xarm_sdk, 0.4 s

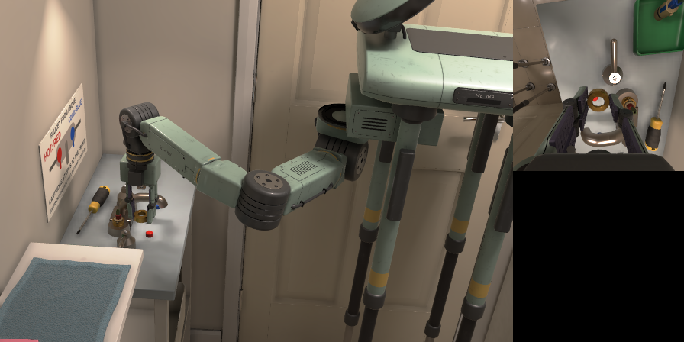R 689 122 90, 1 0 -100, 100 -2 1, 35. Camera 331 1394 954, 6 -87 -49, -99 -10 6
arm.set_servo_cartesian([688.6, 121.8, 90.1, 179.6, 0.0, 88.6])
arm.set_gripper_position(248)

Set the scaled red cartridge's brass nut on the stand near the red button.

arm.set_servo_cartesian([650.0, 142.5, 48.1, 180.1, 0.1, 67.0])
arm.set_gripper_position(221)
